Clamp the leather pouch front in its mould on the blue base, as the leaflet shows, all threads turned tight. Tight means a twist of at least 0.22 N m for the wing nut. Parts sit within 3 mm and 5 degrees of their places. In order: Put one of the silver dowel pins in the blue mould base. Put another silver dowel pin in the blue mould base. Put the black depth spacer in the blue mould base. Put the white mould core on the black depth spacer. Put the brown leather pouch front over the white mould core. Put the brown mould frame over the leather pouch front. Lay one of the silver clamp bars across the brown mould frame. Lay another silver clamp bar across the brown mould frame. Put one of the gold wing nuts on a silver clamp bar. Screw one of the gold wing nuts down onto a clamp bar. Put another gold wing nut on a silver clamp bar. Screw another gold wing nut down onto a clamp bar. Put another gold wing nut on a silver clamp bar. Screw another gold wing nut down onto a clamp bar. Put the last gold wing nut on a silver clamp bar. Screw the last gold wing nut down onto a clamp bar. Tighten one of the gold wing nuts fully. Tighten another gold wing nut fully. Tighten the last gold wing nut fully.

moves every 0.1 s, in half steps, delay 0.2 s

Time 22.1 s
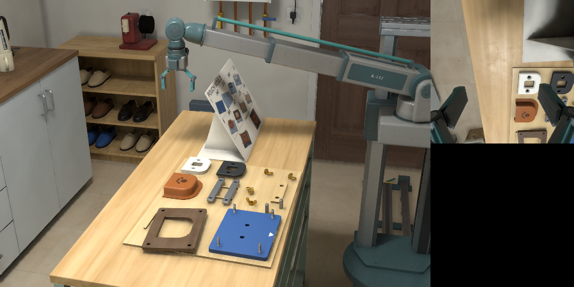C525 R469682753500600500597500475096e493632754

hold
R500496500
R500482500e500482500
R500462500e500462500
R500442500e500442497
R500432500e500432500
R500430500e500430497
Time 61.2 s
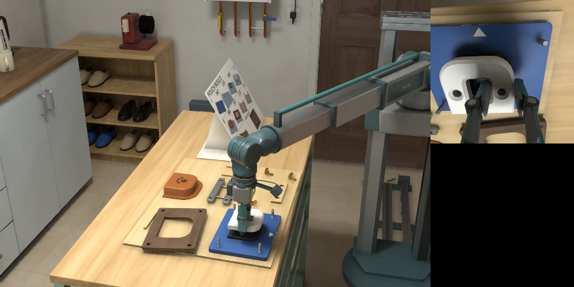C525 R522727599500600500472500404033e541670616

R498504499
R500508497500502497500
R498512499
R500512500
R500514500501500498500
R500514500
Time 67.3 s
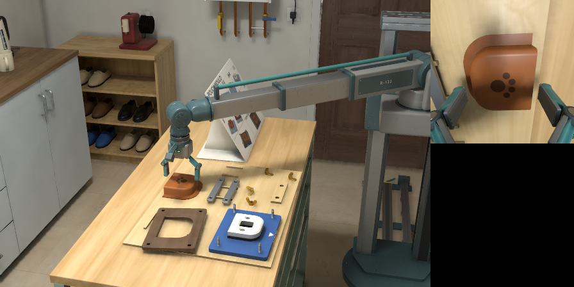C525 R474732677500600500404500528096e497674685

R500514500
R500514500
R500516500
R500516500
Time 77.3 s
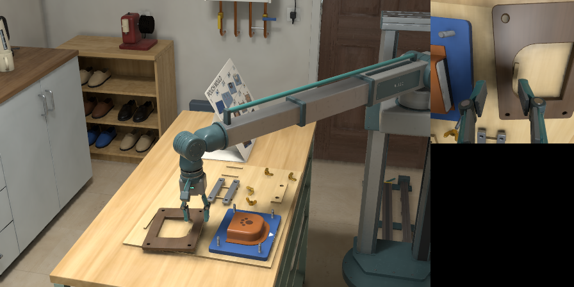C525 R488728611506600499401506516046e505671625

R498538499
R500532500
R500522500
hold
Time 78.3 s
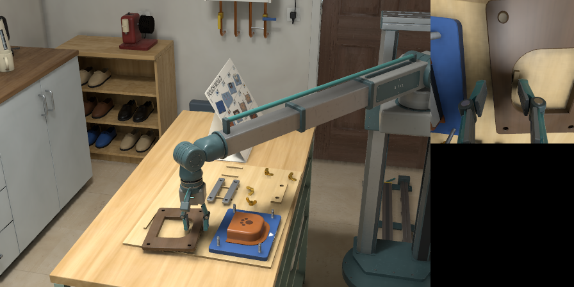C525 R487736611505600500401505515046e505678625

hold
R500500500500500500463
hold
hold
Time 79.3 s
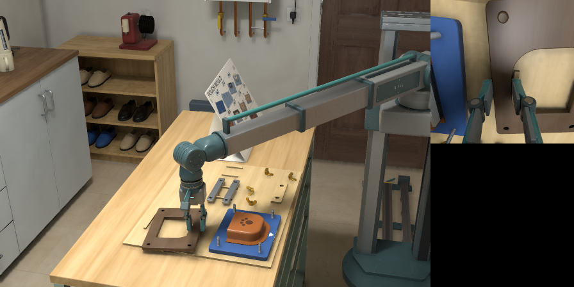C525 R487736611505600500401505515028e505678625

R556412491500502503500
R592432485500506503500
R619456483500508503500
R637482481500510500500
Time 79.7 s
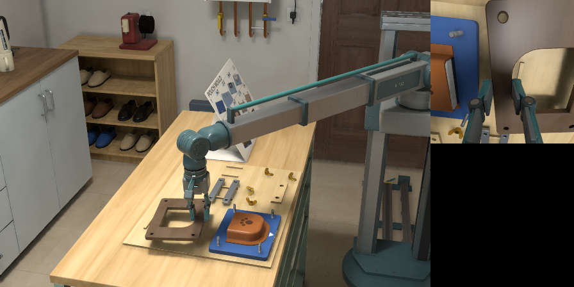C525 R492725610505600500401505515028e508669624

R644494479500512500500
R647498478500512500500
R645498477500512500500
R633500480500510500500
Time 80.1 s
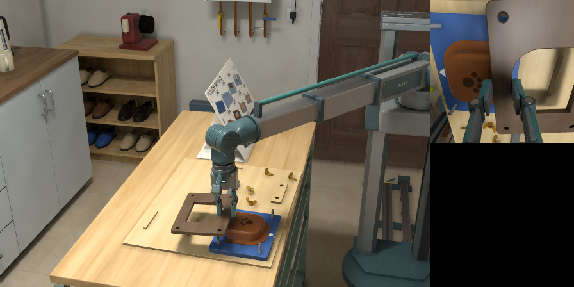C525 R513721607505600500402505521028e527665623

R617502481498508499500
R589510486498506499500
R564516490
R536514494500502500500
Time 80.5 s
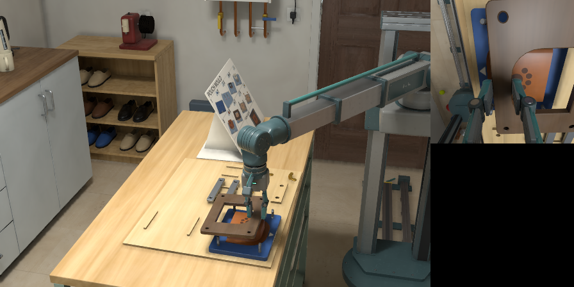C525 R533721604505600499404505526028e547665621

hold
hold
hold
hold
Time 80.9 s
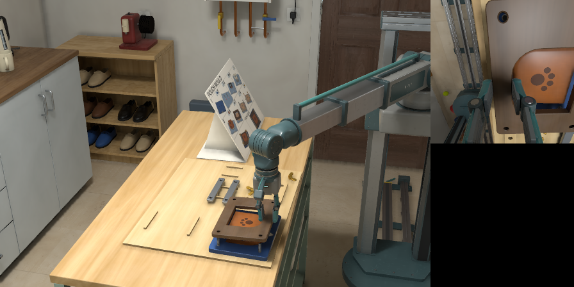C525 R539724602505600499404505528028e555667620

R499502502
R499506502500502500500
R499508502
R499510502
R499512502
R500512500
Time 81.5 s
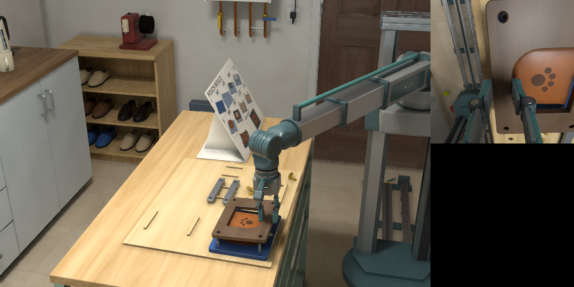C525 R539724603505600499404505528028e555667621

R500512500
R500512500
R500510500
R500506500
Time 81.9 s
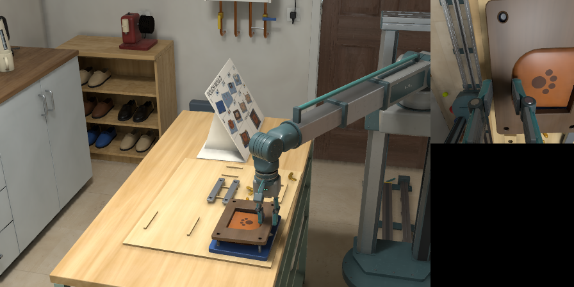C525 R539726603504600499404505528028e555669620

hold
hold
R500498500
hold
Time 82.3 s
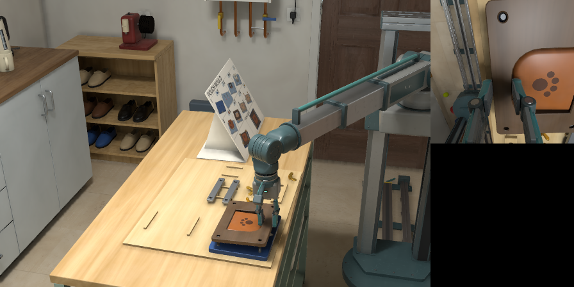C525 R539727603505600498404505528028e554670620

hold
hold
hold
hold
R500500500500500500515
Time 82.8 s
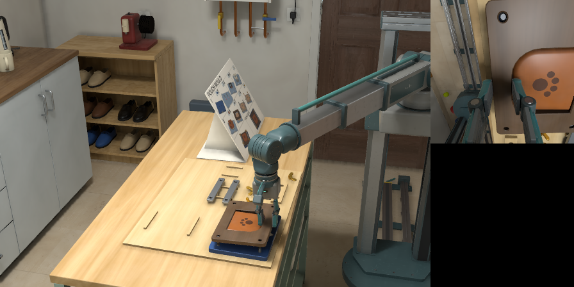C525 R539727603505600499404506528028e554670620

hold
hold
hold
hold
hold
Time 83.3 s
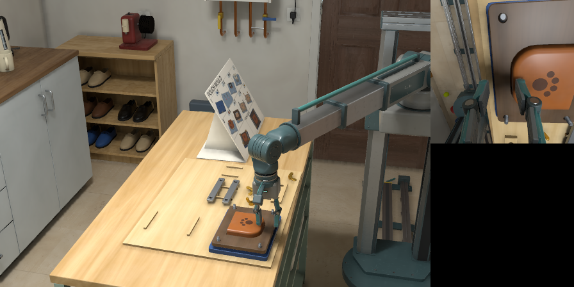C525 R539727603505600499404506528043e554670620

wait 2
R495486514499500502493
R489472532
R476468564
R463476595
R454488617502500501500
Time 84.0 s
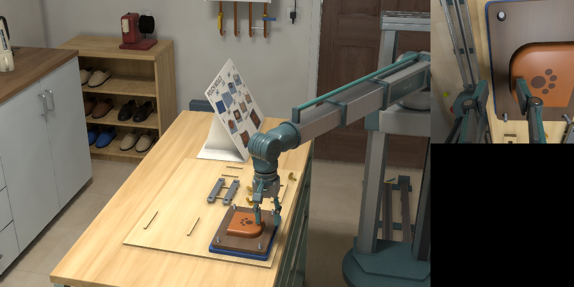C525 R539726604505600498404505528037e554669622

R449496631502500504500
R448500636
R447500637502500504500
R446500639502500504500
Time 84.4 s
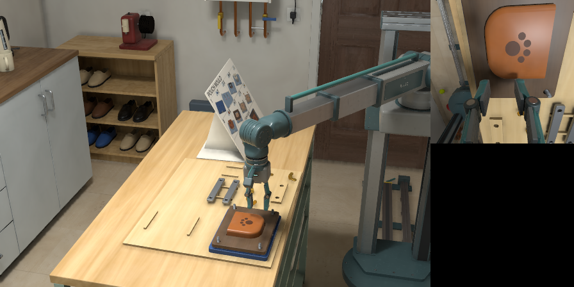C525 R532723620504600498404504528036e550666637

R446500639502500504500
R447502637502500504500
R448504633502500504500
R453514619
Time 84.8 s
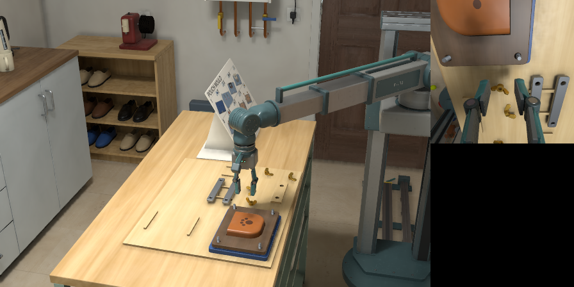C525 R524723642502600499404502528036e544666656

R460524602500500503500
R475538568
R486544539
R494534515
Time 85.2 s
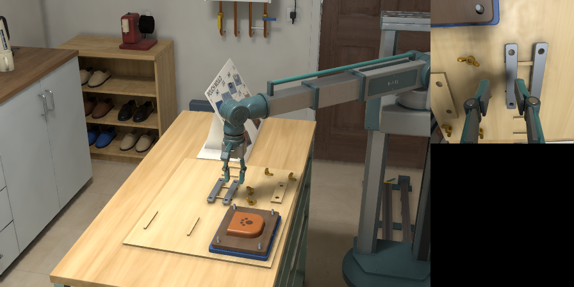C525 R516724661500600499404500529036e539667673

hold
hold
hold
hold
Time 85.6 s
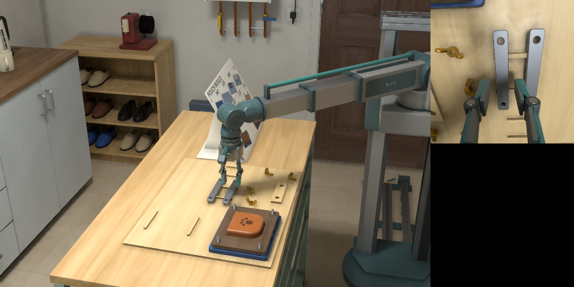C525 R515730666500600499404500528036e537672677

R501510498
R500522497503498500500
R500532497
R500534497
R500530500
